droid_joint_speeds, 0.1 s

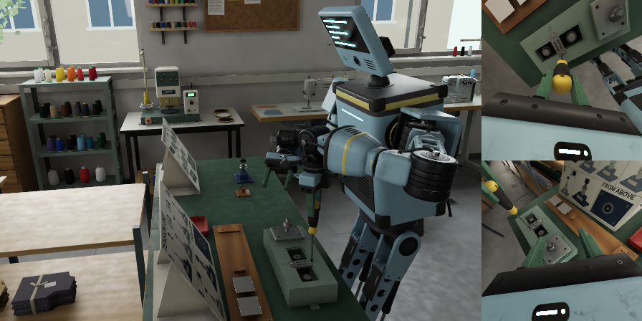R joints 31 1 -34 126 -149 86 173, 391 61 1069, 42 73 -54, 87 -50 1, 64. L joints 107 66 -91 128 97 -94 -160, 338 293 1087, -2 2 -100, -67 -74 0, 33. Torso joints 513. Base. Camera 711 1286 1619, -15 -93 -34, -99 17 -2

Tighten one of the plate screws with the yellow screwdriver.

[0.00, 0.00, 0.00, 0.00, 0.00, 0.00, 0.00, 0.42, -0.02, 0.01, 0.06, -0.03, 0.06, -0.03, 1.70, 0.82, 0.000, 0.000, 0.000, 0.00]
